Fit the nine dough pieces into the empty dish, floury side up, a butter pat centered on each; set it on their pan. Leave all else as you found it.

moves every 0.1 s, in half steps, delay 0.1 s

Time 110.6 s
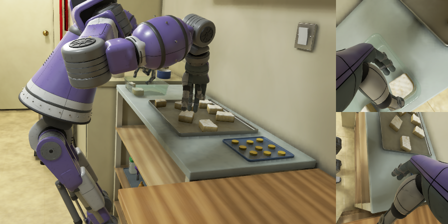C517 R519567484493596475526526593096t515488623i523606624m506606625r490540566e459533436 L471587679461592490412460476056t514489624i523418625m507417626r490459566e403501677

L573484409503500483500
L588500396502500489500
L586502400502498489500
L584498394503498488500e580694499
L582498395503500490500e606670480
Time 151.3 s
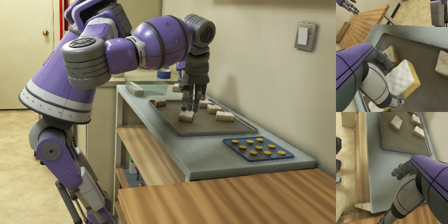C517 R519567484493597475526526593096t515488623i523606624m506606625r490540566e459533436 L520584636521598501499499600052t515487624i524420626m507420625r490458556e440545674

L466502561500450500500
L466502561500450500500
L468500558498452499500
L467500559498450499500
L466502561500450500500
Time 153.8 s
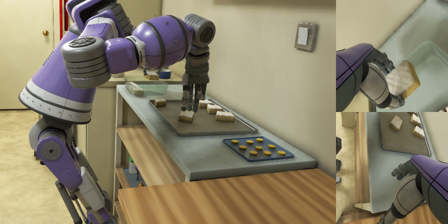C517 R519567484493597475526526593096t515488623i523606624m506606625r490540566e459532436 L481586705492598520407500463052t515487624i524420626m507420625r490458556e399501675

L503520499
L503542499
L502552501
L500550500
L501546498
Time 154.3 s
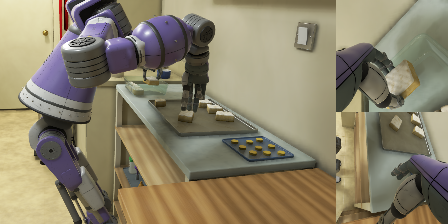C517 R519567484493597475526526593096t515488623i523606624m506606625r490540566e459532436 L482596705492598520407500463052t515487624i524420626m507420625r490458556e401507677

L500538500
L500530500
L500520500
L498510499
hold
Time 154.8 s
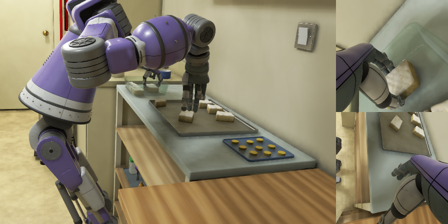C517 R519567484493597475526526593096t515488623i523606624m506606625r490540566e459532436 L482603705493598520407500463052t515487624i524420626m507420625r490458556e403512678

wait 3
L500502500t500489499i500506499m499506499r500499500
Lt500496500i500502500m500502500r500499500
Lt500501500i500499500m500499500r500501500
Lt500501500i500499500m500499500r500501500
Lt500502500i500498500m500498500
Lt500502500i500497500m500498500
Lt500504500i500495500m500495500r500500502
Lt500503500m500496500r500501505
Li500498500r500501505
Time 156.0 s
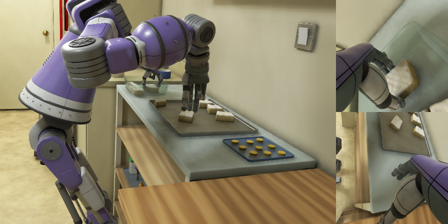C517 R519567484493597475526526593096t515488623i523606624m506606625r490540566e459532436 L482603705492598520407500463061t515492624i524415626m506416626r490458557e403512678

Lm500497500r500501506
L502498501501500498500r500501505
L500494500504498489500m500496500
L497492501509498477500m500496499r500500502
L496492500514492469500
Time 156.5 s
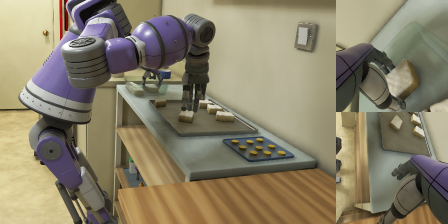C517 R519567484493597475526526593096t515488623i523606624m506606625r490540566e459532436 L482602705498598522408507462064t515493624i524414626m506413626r490460565e401510677

L497492501516484465500m500501500
L502490504517476464500
L509490508519472465500
L514492511518468471500t500499500m500501500
L516494512515464479500
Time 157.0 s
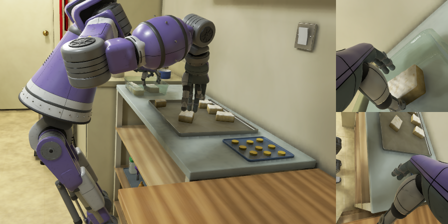C517 R519567484493597475526526593096t515488623i523606624m506606625r490540566e459532436 L483600706521589539423540450065t515493624i524414626m506413625r490460566e401515678

L516496512509466489500
L514500511505472496500
L511500509501484498500
L506500506500494500500i501494500
Lt500498500
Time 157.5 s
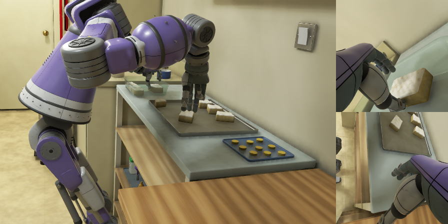C517 R519567484493597475526526593096t515488623i523606624m506606625r490540566e459532436 L486599709518585549440549436062t515493624i523419626m506414625r490460566e406521679

Li501492499
Li501491499
L499496502i501491499
L496490500499500502500i501490500
L497468501492500509500
L502448501482502517500t500501500i501495500
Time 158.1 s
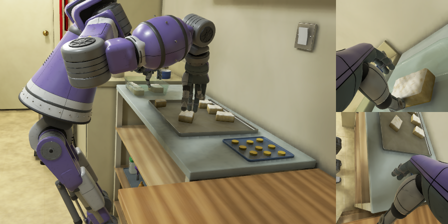C517 R519567484493597475526526593096t515488623i523606624m506606625r490540566e459532436 L485596709516587547440546435065t515492624i524409625m506414625r490460566e404518678

L504434486477512523500t500501500i500503500
L507434465474526524500i500505500e458452484
L510454445479542515500e462462482
L511480432484552507500i500503500
L508496425487554506500
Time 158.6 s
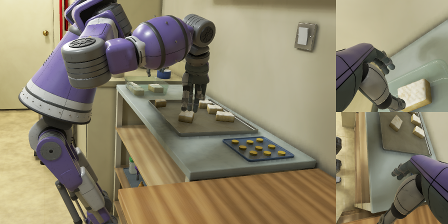C517 R519567484493597475526526593096t515488623i523606624m506606625r490540566e459533436 L487583698510596527417523450064t515493624i524413625m506414625r490460566e395507675

L509500426489554507500
L510504425489554507500
L510504425489554507500
L510502425490554508500
L511500427492552509500e535470507
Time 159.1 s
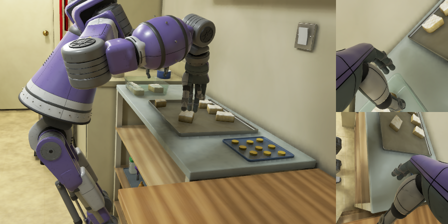C517 R519567484493597475526526593096t515488623i523606624m506606625r490540566e459533436 L490583677513598512401514494063t515493624i524414625m506414625r490460566e396500674

L511502427492552509500e541470509
L512502430494550510500e545480511
L514502427496550511500e531510514
L512504421495552513500e515552518
L512506418496554511500
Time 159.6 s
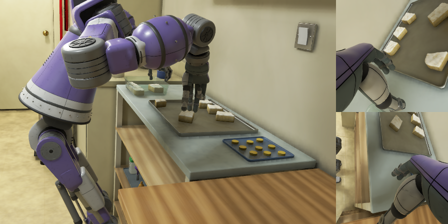C517 R519567484493596475526526593096t515488623i523606624m506606625r490540566e459533436 L493583657506600503408505540063t515493624i524414625m506414625r490460566e405501677

L512506421497554510500
L510514425498552508500
L511522427499550506500
L511524439501542503500
L507522453502532501500
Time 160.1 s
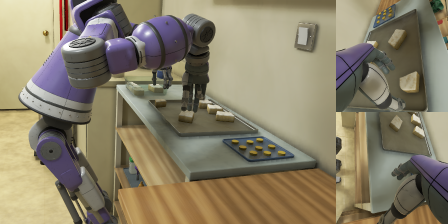C517 R519567484493596475526526593096t515488623i523606624m506606625r490540566e459533436 L496587637501600500437500577063t515493624i524414625m506414625r490460566e412535678

L504514474502518501500
L501506491
hold
hold
L499524502t500499500i500502500m500501500
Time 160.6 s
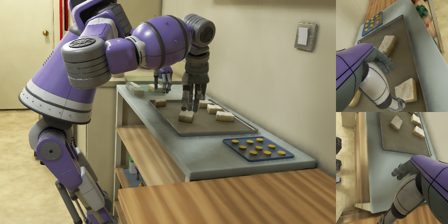C517 R519567484493597475526526593096t515488623i523606624m506606625r490540566e459533436 L496589633500600501443500582063t515493624i524414625m506414625r490460566e415540677

L499546502t500498500
L500552500t500493500i499505501m500503500r500500499
L500548500t500499500i500501500m500501500r500500501
L502538501t500494500i500504500m500504500r500500499
L500528500t500501500i500499500m500501500r500500501
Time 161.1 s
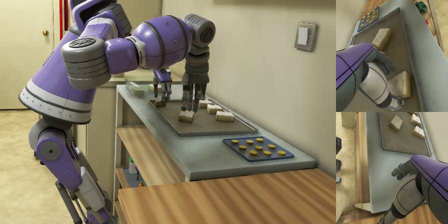C517 R519567484493597475526526593096t515488623i523606624m506606625r490540566e459533436 L496601634500600500443500582056t515488624i524418625m506416625r490460566e415545675

L500514500i500499500m500501500
hold
hold
L500500500t500497500i500503500m500503500
Lt500495500i500505500m500505500
Li500505500m500505500
